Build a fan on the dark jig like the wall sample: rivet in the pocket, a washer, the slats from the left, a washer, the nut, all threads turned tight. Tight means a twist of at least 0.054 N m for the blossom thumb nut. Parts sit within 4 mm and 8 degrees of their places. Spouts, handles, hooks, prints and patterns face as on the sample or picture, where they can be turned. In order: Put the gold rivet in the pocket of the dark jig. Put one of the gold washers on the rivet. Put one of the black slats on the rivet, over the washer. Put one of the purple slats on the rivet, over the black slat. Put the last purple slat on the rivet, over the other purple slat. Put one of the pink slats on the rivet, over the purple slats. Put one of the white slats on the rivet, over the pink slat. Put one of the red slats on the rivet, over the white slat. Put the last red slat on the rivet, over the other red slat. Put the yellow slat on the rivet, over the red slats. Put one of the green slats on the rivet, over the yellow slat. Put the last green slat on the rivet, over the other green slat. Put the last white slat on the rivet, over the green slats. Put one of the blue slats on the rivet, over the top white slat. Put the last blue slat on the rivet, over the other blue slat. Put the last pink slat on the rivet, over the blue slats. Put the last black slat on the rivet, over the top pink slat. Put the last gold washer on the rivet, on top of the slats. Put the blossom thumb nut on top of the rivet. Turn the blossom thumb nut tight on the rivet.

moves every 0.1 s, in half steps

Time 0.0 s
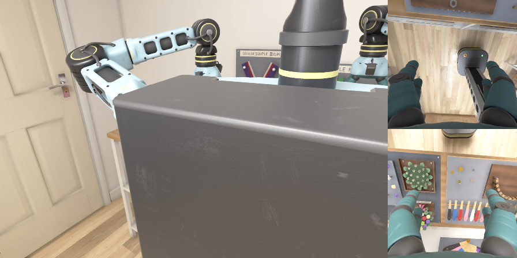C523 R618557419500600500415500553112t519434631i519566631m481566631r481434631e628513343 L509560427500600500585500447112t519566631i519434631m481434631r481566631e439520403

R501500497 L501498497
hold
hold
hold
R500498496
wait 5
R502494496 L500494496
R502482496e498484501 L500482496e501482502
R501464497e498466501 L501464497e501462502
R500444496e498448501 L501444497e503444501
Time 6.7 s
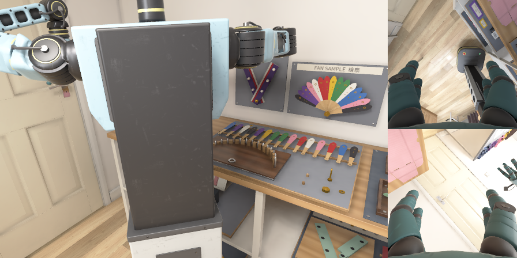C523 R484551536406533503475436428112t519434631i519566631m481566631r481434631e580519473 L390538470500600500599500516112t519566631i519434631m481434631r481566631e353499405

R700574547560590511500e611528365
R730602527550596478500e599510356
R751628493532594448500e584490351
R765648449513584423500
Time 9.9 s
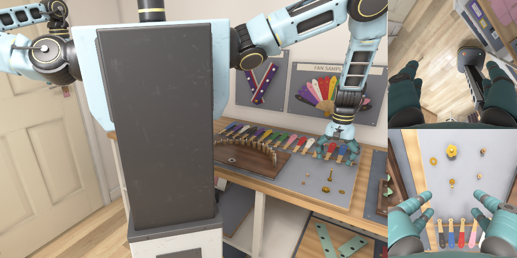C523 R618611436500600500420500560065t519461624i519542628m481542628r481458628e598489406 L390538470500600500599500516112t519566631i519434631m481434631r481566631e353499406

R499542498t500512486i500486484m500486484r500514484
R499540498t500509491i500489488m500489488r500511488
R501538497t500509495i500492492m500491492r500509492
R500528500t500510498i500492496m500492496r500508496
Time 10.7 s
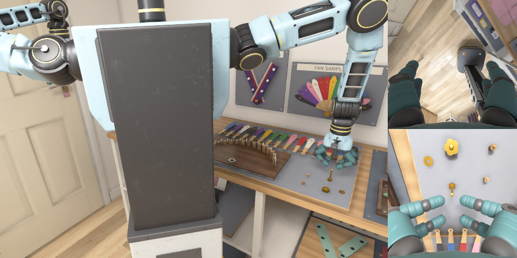C523 R618620436500600500420500560020t519482609i519518609m481519609r481481609e601495411 L390538470500600500599500516112t519566631i519434631m481434631r481566631e353499406

Rt500504498i500495497m500494497r500506497
Rt500501499i500498499m500498499r500502499
Rt500502499i500495498m500496498r500504498
R499508498t500499502i500501502m500501502r500499502
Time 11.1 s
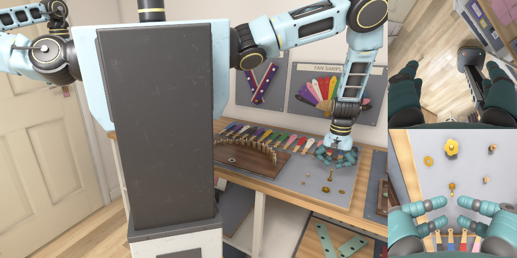C523 R618620436500600500420500560013t519485608i519514607m481515607r481485607e601495410 L390538470500600500599500516112t519566631i519434631m481434631r481566631e353499406

R499522498
R499532498
R501534497t500499500
R499528498t500505499i500495500m500495500r500505500
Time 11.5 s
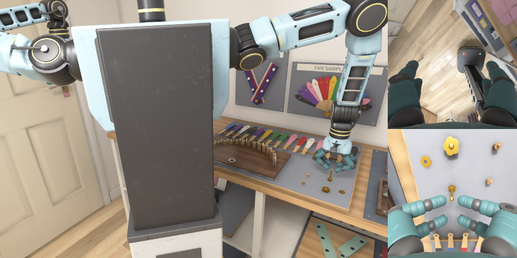C523 R618624435500600500420500560015t519484610i519515609m481516609r481484609e602498413 L390538470500600500599500516112t519566631i519434631m481434631r481566631e353499406

R499520498
R499510498t500505500i500495500m500495500r500505500
Rt500505500i500495500m500495500r500505500
Rt500505500i500495500m500495500r500505500
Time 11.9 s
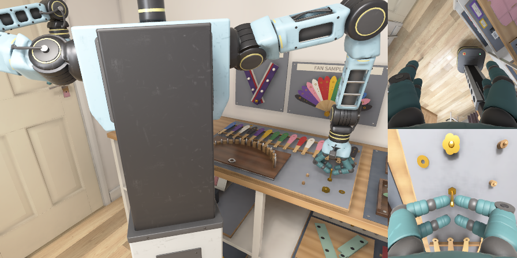C523 R618627435500600500420500560004t519490609i519510609m481510609r481490609e603500414 L390538470500600500599500516112t519566631i519434631m481434631r481566631e353499406

Rt500505500i500495500m500495500r500505500
Rt500501500i500499500m500497500r500503500
Rt500501498i500497497m500499498r500501498
Ri500496496m500498497r500502497
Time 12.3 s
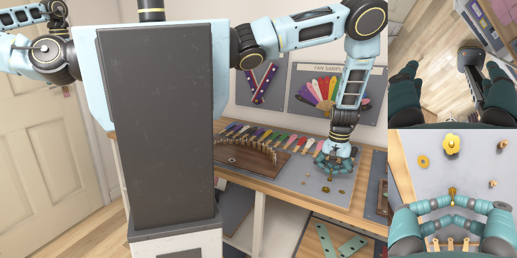C523 R618626435500600500420500560001t519492610i519509610m481507610r481493610e603500414 L390538470500600500599500516112t519566631i519434631m481434631r481566631e353499406

Rt500503498i500495497m500497498r500503498
hold
R499494498
R497482499
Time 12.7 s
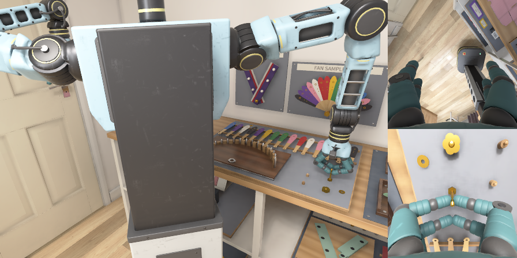C523 R618627435500600500420500560000t519492609i519508609m481506609r481494609e603500414 L390538470500600500599500516112t519566631i519434631m481434631r481566631e353499406

R488464503
R471442510
R446422523
R422410532
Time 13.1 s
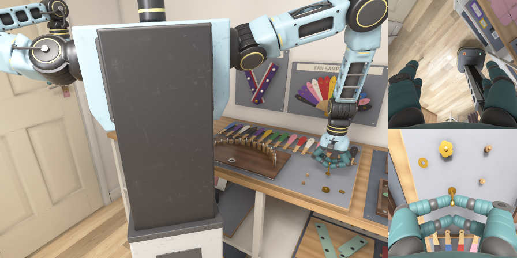C523 R616621436500600500420500560000t519492609i519508610m481506609r481494609e601493412 L390538470500600500599500516112t519566631i519434631m481434631r481566631e353499406

R397418542
R378438549
R363464555
R358482558e507512512
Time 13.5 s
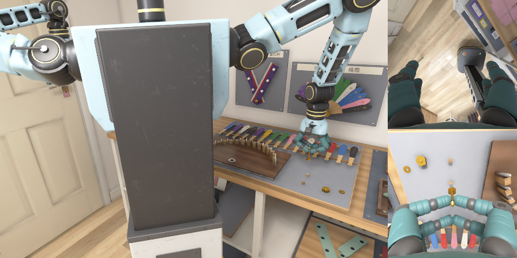C523 R597608444501600499420501560000t519492609i519508610m481506609r481494609e597483413 L390538470500600500599500516112t519566631i519434631m481434631r481566631e353499406

R354494560
R356496559
R358498563m500499499r500501499
R363498571
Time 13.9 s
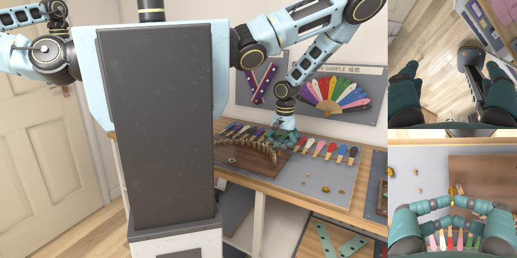C523 R575607453500600499420501559000t519492609i519508610m481506609r481494609e600491417 L390538470500600500599500516112t519566631i519434631m481434631r481566631e353499406

R365500575
R363502571
R368510555
R381520535
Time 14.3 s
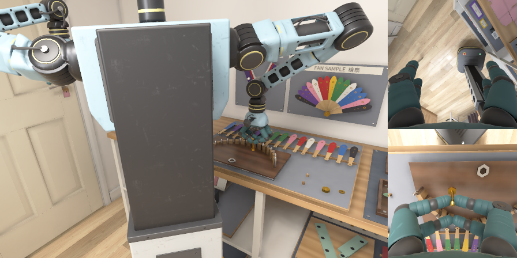C523 R553608465501600499420501560000t519492609i519508610m481507609r481493609e604508429 L390538470500600500599500516112t519566631i519434631m481434631r481566631e353499406

R404534519
R426544513
R447552513
R460556512
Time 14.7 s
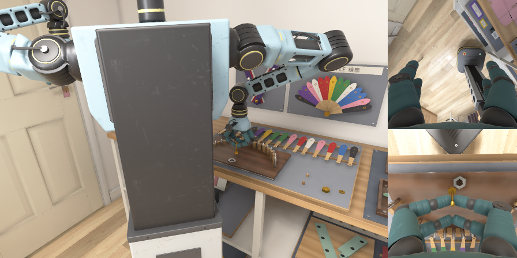C523 R540614468500600500420501560000t519492609i519508610m481507609r481493609e601524440 L390538470500600500599500516112t519566631i519434631m481434631r481566631e353499406

R473548509
R484532505
Rm500498498r500502498
Rt500502499m500498499r500502499
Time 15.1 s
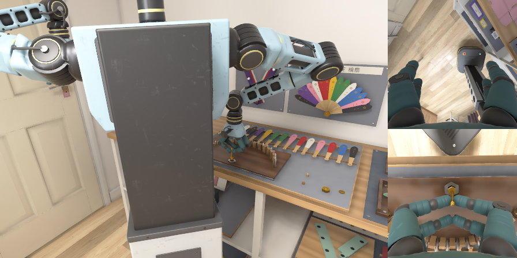C523 R537620469500600500420500560000t519492609i519508610m481507609r481493609e599530443 L390538470500600500599500516112t519566631i519434631m481434631r481566631e353499406

hold
hold
R501504497501502502500
R502508496501504502500
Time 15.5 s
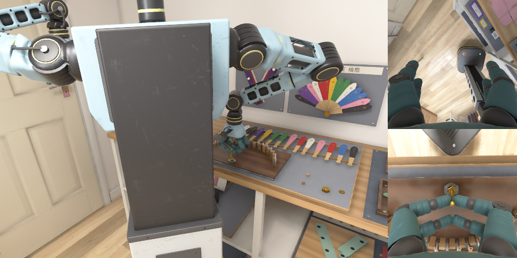C523 R536621469500600500420500560000t519492609i519508610m481507609r481493609e599531443 L390538470500600500599500516112t519566631i519434631m481434631r481566631e353499406

R502512496
R502514496
hold
hold
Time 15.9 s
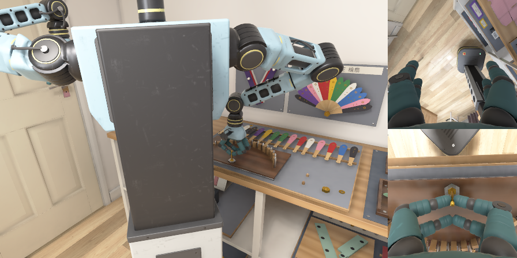C523 R537623469499600500421499561000t519492609i519508610m481507609r481493609e599531443 L390538470500600500599500516112t519566631i519434631m481434631r481566631e353499406

R500502500
hold
hold
hold
